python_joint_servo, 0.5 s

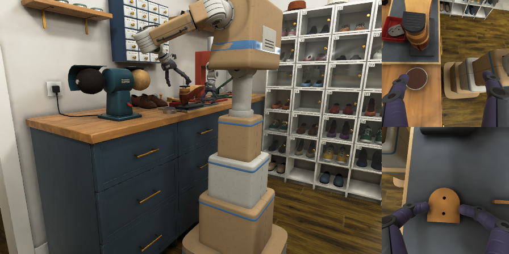R joints 72 29 -115 24 -61 48 94, 436 -375 919, -6 43 -90, 100 1 -6, 46, tips 0 -34 133, 0 29 130. L joints 65 26 -58 95 -84 3 154, 363 65 1086, -14 -58 -81, -99 0 17, 126, tips 0 75 146, 0 -74 147. Torso joints 663. Base. Camera -494 1156 1135, 56 -80 -22, -82 -58 0
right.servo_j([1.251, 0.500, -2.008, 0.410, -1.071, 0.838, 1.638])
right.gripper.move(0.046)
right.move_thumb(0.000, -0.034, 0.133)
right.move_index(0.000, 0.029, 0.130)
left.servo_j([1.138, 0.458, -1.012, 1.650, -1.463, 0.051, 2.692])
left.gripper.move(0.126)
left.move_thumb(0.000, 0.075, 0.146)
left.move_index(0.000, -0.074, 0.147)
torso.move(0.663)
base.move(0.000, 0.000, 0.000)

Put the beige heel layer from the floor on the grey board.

right.servo_j([1.252, 0.507, -1.986, 0.418, -1.089, 0.818, 1.625])
right.gripper.move(0.053)
right.move_thumb(0.000, -0.038, 0.138)
right.move_index(0.000, 0.033, 0.132)
left.move_index(0.000, -0.075, 0.147)
